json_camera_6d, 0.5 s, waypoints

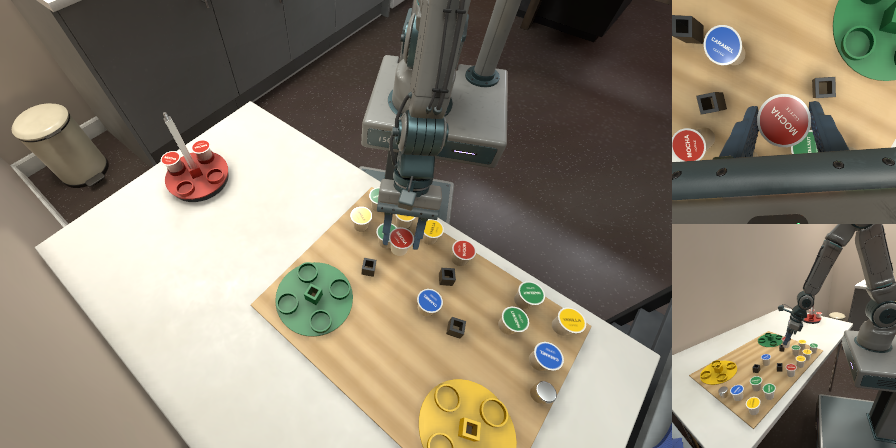R 131 32 725, -4 81 58, -98 -15 14, 49. Base. Camera 743, -3 -54 -84
{"arm": {"position": [0.131, 0.032, 0.725], "rotation": [-0.197, 0.562, -0.803, -0.980, -0.149, 0.136], "gripper": 0.049}, "base": [0.000, 0.000, 0.000]}

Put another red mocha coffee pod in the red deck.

{"arm": {"position": [-0.056, -0.028, 0.783], "rotation": [-0.571, 0.429, -0.700, -0.797, -0.493, 0.348], "gripper": 0.046}, "base": [0.000, 0.000, 0.000]}
